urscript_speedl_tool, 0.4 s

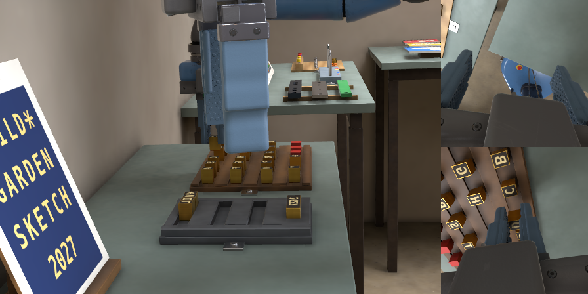R -22 242 1172, 0 100 0, -98 0 19, 16. L 5 97 521, 0 100 0, -14 0 99, 94. Base. Camera 1125, -1 22 98, 100 5 0

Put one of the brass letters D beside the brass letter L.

speedl(in_tool([0.200, -0.011, -0.033, -0.01, -0.01, -0.03]), a=5) # right
rq_move(255) # right
speedl(in_tool([0.000, 0.000, 0.000, 0.00, 0.00, 0.00]), a=5) # left
rq_move(0) # left
set_base([0.000, 0.000, 0.000])
